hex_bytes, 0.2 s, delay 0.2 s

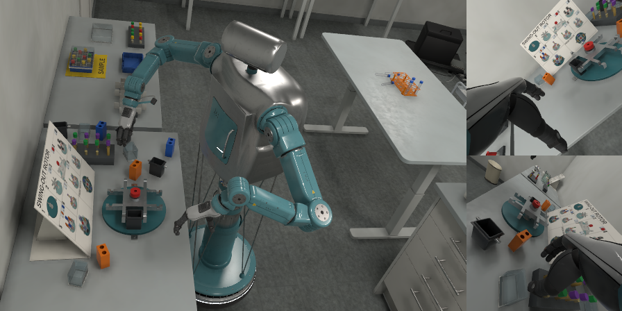R -230 1210 1441, -1 100 -2, -21 -2 -98, 57, tips 15 11 124, 21 82 125, 4 82 125. L 76 1126 936, 0 100 0, 99 0 15, 96, tips 15 10 124, 21 -102 125, 4 -103 125. Base. Camera 1329, 12 64 76, 98 -18 0

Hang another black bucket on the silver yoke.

6DD60885180681089768F800800800800800800800800800800800800800800800000800800800800800800800800800800800800
